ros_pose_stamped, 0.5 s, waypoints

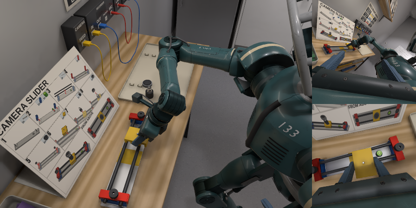R 455 -149 93, 46 -20 -87, -40 -92 0, 55. L 308 242 307, 19 -97 -13, -88 -22 42, 110. Base. Camera 482 395 792, -11 -69 -71, -99 15 0
right_pose: {position: {x: 0.4554, y: -0.1490, z: 0.0933}, orientation: {x: 0.946, y: -0.196, z: 0.253, w: 0.054}}
right_gripper: {position: 0.0555}
left_pose: {position: {x: 0.3075, y: 0.2424, z: 0.3068}, orientation: {x: 0.668, y: -0.342, z: 0.406, w: 0.522}}
left_gripper: {position: 0.1100}
base: {forward: 0.0000, left: 0.0000, turn_left: 0.000}

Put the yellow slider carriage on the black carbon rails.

right_pose: {position: {x: 0.4625, y: -0.1029, z: 0.0785}, orientation: {x: 0.950, y: -0.171, z: 0.256, w: 0.045}}
right_gripper: {position: 0.0457}
left_pose: {position: {x: 0.3075, y: 0.2426, z: 0.3070}, orientation: {x: 0.668, y: -0.342, z: 0.406, w: 0.522}}
base: {forward: 0.0000, left: -0.0001, turn_left: 0.000}
